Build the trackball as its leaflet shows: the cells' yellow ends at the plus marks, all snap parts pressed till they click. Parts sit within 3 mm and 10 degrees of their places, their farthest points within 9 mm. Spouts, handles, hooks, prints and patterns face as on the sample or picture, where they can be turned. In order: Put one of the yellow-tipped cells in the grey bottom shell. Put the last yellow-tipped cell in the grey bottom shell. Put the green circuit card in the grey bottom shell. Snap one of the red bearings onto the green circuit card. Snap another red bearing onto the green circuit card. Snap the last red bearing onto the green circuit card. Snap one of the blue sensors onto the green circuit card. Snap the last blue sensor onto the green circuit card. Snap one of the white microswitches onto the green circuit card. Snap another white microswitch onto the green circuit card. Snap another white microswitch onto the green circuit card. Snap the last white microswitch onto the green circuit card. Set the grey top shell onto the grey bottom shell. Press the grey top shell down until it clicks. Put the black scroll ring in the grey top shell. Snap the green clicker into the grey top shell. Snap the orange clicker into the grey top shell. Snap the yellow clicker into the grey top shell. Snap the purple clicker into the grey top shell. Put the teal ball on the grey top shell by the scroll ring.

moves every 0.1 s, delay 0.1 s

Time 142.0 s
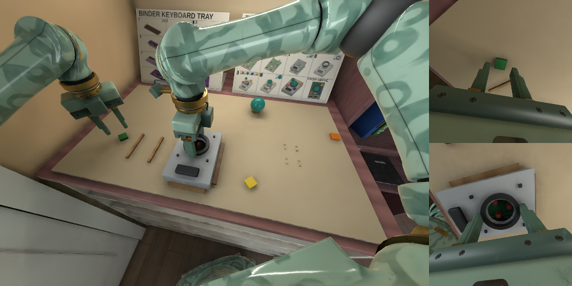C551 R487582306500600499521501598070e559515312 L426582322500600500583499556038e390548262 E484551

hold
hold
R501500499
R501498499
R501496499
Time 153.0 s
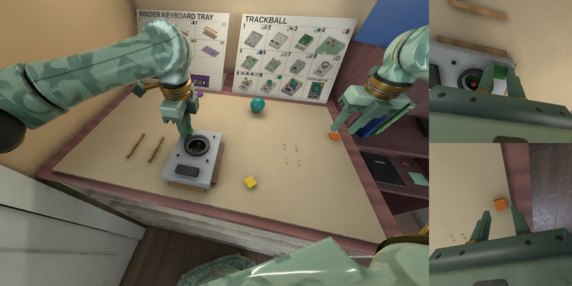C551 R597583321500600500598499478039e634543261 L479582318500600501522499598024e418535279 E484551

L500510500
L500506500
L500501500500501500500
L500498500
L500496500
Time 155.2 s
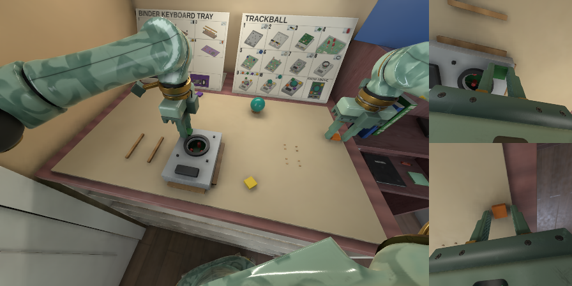C551 R597591320500600499598500479024e634545259 L479582318500600501522499598034e418535278 E484551

R500500500
hold
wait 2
R500497499 L500497500
R499492499 L500494500
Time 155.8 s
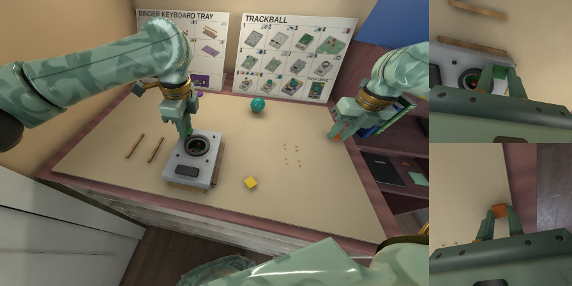C551 R597591320500600499598500479024e634545259 L479582318500600501522499598028e418534278 E484551

R494482498 L500489499
R486473497 L499485500
R471470494 L495487505
R458473491 L489492512500501500500
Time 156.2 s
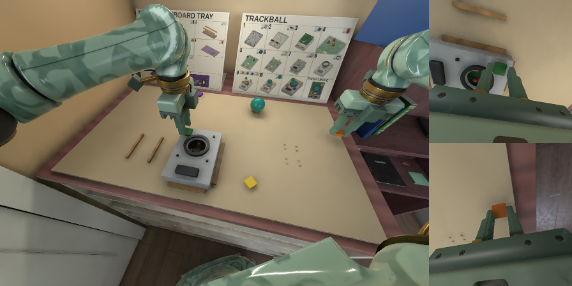C551 R590580319500600499598500479024e633540263 L478576319500600501522499598028e418531278 E484551

R450483490 L478496523
R447492489 L470499532
R446497489 L466501536
R446499489e480472529 L467501535501501500500
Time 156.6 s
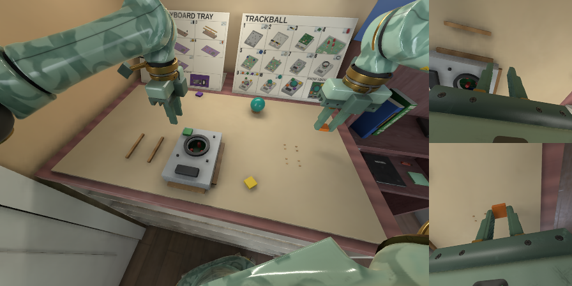C551 R571575315501600499598499479024e627530275 L469575330500600500523500597028e419533278 E484551

R446500489 L474503527
R447499489 L483506518
R447500489 L492506509
R446500489 L498505502
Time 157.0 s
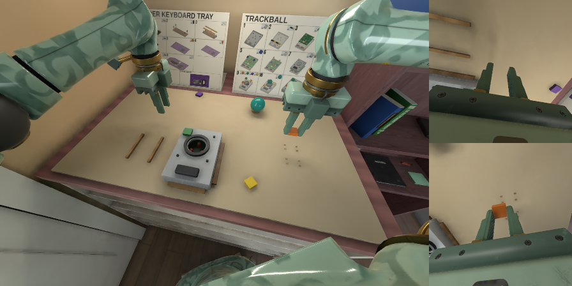C551 R545575310501600499598499479024e613518289 L459578341500600500524500597028e421535279 E484551

R446500489 L499502500
R446500489
R446500489
R446499489
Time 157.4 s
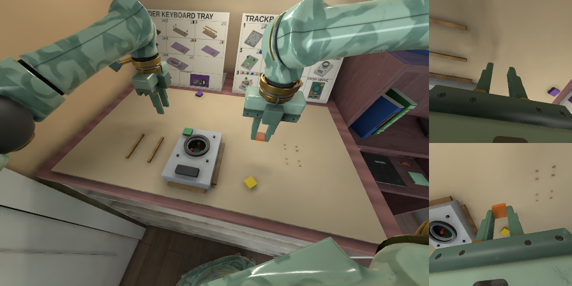C551 R521575305501600499598499479024e592509302 L459578341500600501524499597028e421536279 E484551

R445499490
R445500490
R446500489
R447500489
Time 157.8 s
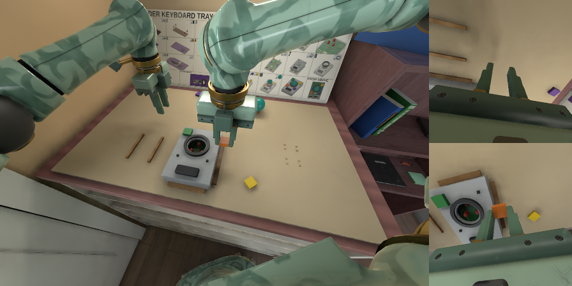C551 R500575301501600499598499479024e567504307 L459578341500600501524499597028e421536279 E484551

R448501490
R452504491
R465506494
R479506496
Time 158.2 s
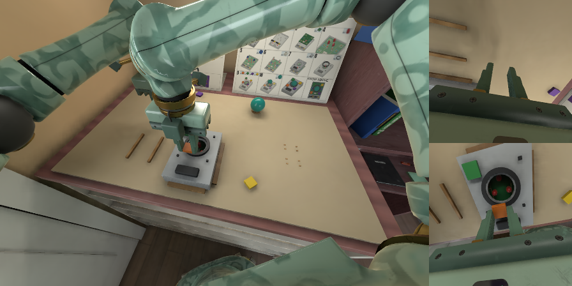C551 R479577297501600499598499479024e547504306 L459578341500600501524499597028e421536279 E484551

R490504499
R497502500
hold
hold
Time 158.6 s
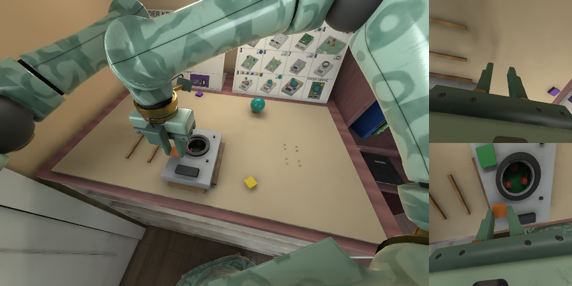C551 R475578297500600499598500479024e545505306 L459578341500600501524499597028e421536279 E484551

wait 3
R500500499500501500500
R500501499
R500503500
R500504500
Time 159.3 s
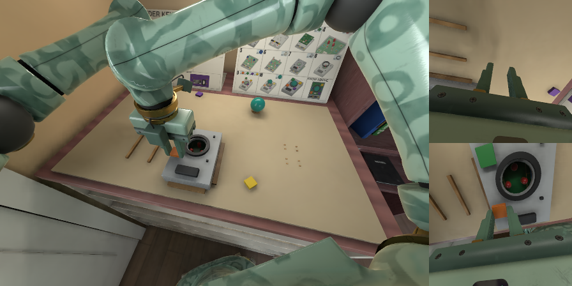C551 R475579297500600499598500478024e544506306 L459578341500600501524499597028e421536279 E484551

R500504499
R500504499
R500504500
R500503500
